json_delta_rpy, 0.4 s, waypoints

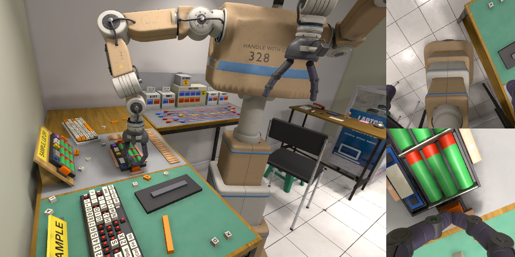R 142 -485 37, 0 -1 -100, 5 100 -1, 0, tips 0 -5 145, 0 7 145. L 282 -25 380, 0 0 -100, 0 -100 0, 126, tips 0 75 146, 0 -74 147. Base. Camera 827 -379 482, -91 14 -38, 10 99 11

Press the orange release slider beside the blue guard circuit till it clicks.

{"right": {"position": {"x": 0.2, "y": -0.8, "z": 11.3}, "rotation": {"roll": 0.4, "pitch": 0.2, "yaw": 0.0}, "thumb": {"thumb_x": 0.0, "thumb_y": 7.7, "thumb_z": -2.5}, "index": {"index_x": 0.0, "index_y": -13.5, "index_z": -4.8}}, "left": {"position": {"x": 1.1, "y": -3.0, "z": -0.2}, "rotation": {"roll": 0.0, "pitch": -0.1, "yaw": 0.0}}, "base": {"forward": 0.0, "left": -0.1, "turn_left": 0.0}}
